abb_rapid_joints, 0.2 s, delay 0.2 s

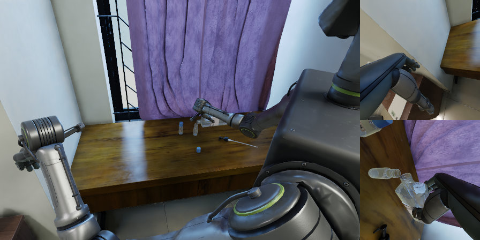R joints 23 32 66 -20 -83 22, 586 -703 869, -49 -48 -73, 75 -66 -6, 40, tips 18 26 148, 25 85 149, 5 84 149, -15 81 145, -33 82 130. L joints 41 17 102 14 -105 14, 729 265 1112, 0 0 -100, -100 0 0, 114, tips 18 13 147, 25 -124 148, 5 -124 149, -15 -125 145, -33 -123 122. Torso joints 863. Camera 133 445 1638, 44 -71 -54, -84 -54 4
T_ROB_R: MoveAbsJ [23.1,32.5,66.2,-20.2,-82.9,22.0], vmax, fine, tool0;
T_ROB_R: g_MoveTo 40.1;
T_ROB_R: Set_thumb [17.8,26.4,147.5];
T_ROB_R: Set_index [24.5,84.5,148.9];
T_ROB_R: Set_middle [5.2,84.2,149.2];
T_ROB_R: Set_ring [-14.5,80.7,144.7];
T_ROB_R: Set_little [-33.0,81.5,130.1];
T_ROB_L: MoveAbsJ [41.1,17.4,102.3,14.3,-104.6,14.2], vmax, fine, tool0;
T_ROB_L: g_MoveTo 114.2;
T_ROB_L: Set_thumb [17.9,12.6,147.0];
T_ROB_L: Set_index [25.1,-124.1,148.4];
T_ROB_L: Set_middle [4.8,-124.5,149.1];
T_ROB_L: Set_ring [-14.9,-125.3,144.6];
T_ROB_L: Set_little [-33.4,-122.9,122.4];
Set_torso [862.7];

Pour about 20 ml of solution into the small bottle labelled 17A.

T_ROB_R: MoveAbsJ [23.9,31.6,64.6,-22.9,-83.1,21.7], vmax, fine, tool0;
T_ROB_R: g_MoveTo 25.1;
T_ROB_R: Set_thumb [17.4,57.6,138.4];
T_ROB_R: Set_index [24.4,65.1,144.0];
T_ROB_R: Set_middle [5.5,75.1,146.6];
T_ROB_R: Set_ring [-14.1,74.7,142.7];
T_ROB_R: Set_little [-33.0,81.4,130.1];
